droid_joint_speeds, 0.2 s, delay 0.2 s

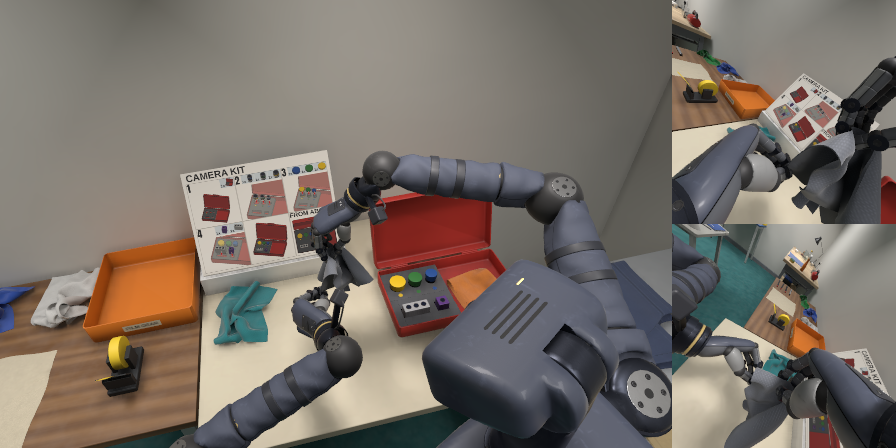R joints 117 21 -98 80 121 -60 -11, 551 34 333, 0 0 -100, 36 93 0, 0, tips 17 49 120, 24 59 125, 4 54 123, -13 52 122, -28 54 109. L joints 59 37 -68 133 2 -95 148, 544 75 237, 71 -58 -41, -63 -77 0, 0, tips 14 -44 124, 21 -50 126, 5 -49 125, -13 -47 122, -28 -49 109. Torso joints 647. Base. Camera -77 249 977, 72 -26 -64, -39 -92 -7

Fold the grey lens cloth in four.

[0.00, 0.00, 0.00, 0.00, 0.00, 0.00, 0.00, 1.00, -0.015, -0.121, 0.061, 0.002, 0.079, 0.029, -0.005, 0.049, 0.017, 0.000, 0.036, -0.003, 0.000, 0.043, 0.000, 0.00, 0.00, 0.00, 0.00, 0.00, 0.00, 0.00, 1.00, 0.000, 0.000, 0.000, 0.000, 0.000, 0.000, 0.000, 0.000, 0.000, 0.000, 0.000, 0.000, 0.000, 0.000, 0.000, 0.000, 0.000, 0.000, 0.00]
